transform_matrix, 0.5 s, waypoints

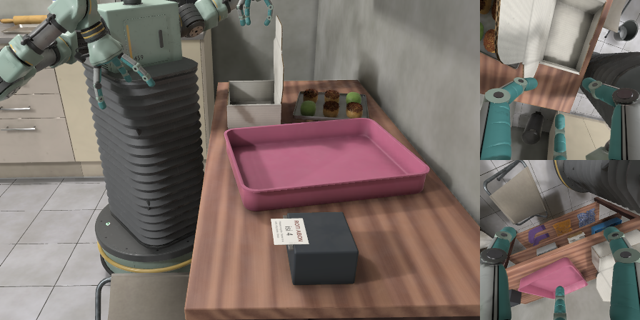R 401 -234 990, 14 34 -93, -4 94 34, 142, tips 0 -82 147, 71 41 147, -71 41 147. L 304 308 1088, 9 -9 -99, 12 -99 10, 80, tips 0 48 146, 42 -24 147, -42 -24 147. Base. Camera 1463 -703 1347, -69 56 -46, 64 77 -2
right matrix: -0.990 -0.038 0.139 0.401 0.012 0.941 0.339 -0.234 -0.144 0.337 -0.930 0.990; gripper: 0.142; thumb: 0.000 -0.082 0.147; index: 0.071 0.041 0.147; middle: -0.071 0.041 0.147
left matrix: 0.989 0.119 0.092 0.304 0.127 -0.987 -0.093 0.308 0.080 0.104 -0.991 1.088; gripper: 0.080; thumb: 0.000 0.048 0.146; index: 0.042 -0.024 0.147; middle: -0.042 -0.024 0.147
base: 0.000 0.000 0.000

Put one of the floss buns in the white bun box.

right matrix: -1.000 -0.011 0.028 0.403 -0.007 0.994 0.113 -0.203 -0.029 0.113 -0.993 1.004
left matrix: 0.983 0.134 0.126 0.348 0.151 -0.979 -0.134 0.428 0.105 0.151 -0.983 1.055; gripper: 0.081; index: 0.043 -0.024 0.147; middle: -0.043 -0.024 0.147
